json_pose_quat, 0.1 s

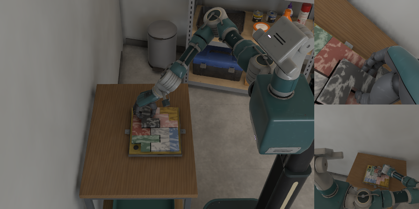R 487 -268 48, 0 0 -100, 100 0 0, 34, tips 16 22 124, 24 71 125, 7 71 125, -10 42 56, -22 41 51. Base. Camera 438 767 1241, 0 -68 -74, -100 1 -1
{"arm": {"position": [0.487, -0.268, 0.048], "rotation": [0.001, 0.707, 0.707, 0.000], "gripper": 0.034, "thumb": [0.016, 0.022, 0.124], "index": [0.024, 0.071, 0.125], "middle": [0.007, 0.071, 0.125], "ring": [-0.010, 0.042, 0.056], "little": [-0.022, 0.041, 0.051]}, "base": [0.000, 0.000, 0.000]}

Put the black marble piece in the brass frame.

{"arm": {"position": [0.487, -0.268, 0.045], "gripper": 0.019, "thumb": [0.016, 0.038, 0.120], "index": [0.023, 0.061, 0.123], "middle": [0.006, 0.063, 0.122], "little": [-0.021, 0.041, 0.052]}}
